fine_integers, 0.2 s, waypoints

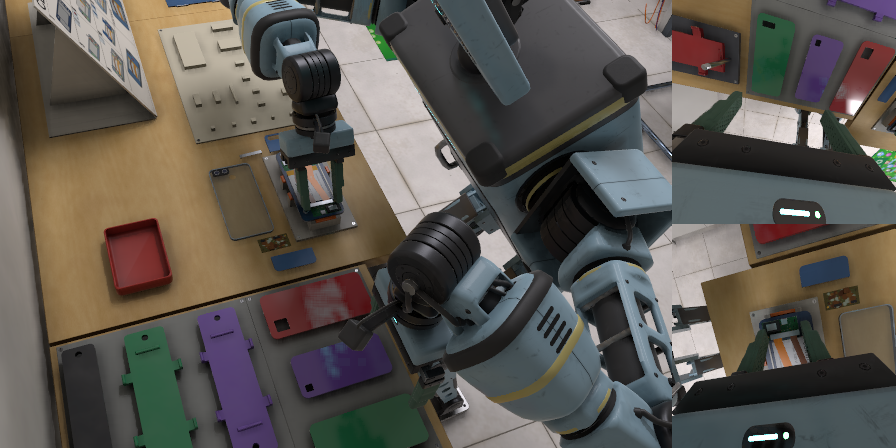R 356 -18 45, 0 42 -91, 100 0 0, 46. L 391 327 152, 0 0 -100, 0 -100 0, 110. Base. Camera 654 612 867, -29 -55 -79, -93 35 9
35603,-1811,4454,-19811,-19850,-4274,4620,39148,32679,15202,31407,6,-10,11000,0,0,0

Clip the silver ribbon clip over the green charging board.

35788,-2217,5215,-19815,-19856,-4296,4620,39147,32678,15205,31407,5,-10,11000,11,0,0
